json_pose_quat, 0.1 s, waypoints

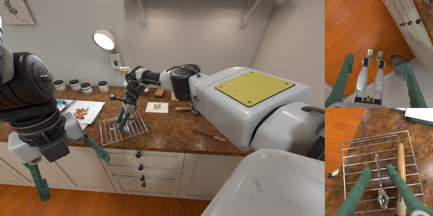R 767 -244 38, 15 48 -87, 96 -29 0, 40. L 434 -9 263, 0 0 -100, 0 -100 0, 124. Camera 167 -57 596, 60 -52 -60, -66 -75 0
{"right": {"position": [0.767, -0.244, 0.038], "rotation": [0.154, -0.776, -0.576, -0.209], "gripper": 0.040}, "left": {"position": [0.434, -0.009, 0.263], "rotation": [0.000, 1.000, 0.000, 0.000], "gripper": 0.124}}

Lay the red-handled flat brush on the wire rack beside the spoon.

{"right": {"position": [0.767, -0.244, 0.053], "rotation": [0.153, -0.777, -0.574, -0.209], "gripper": 0.039}}
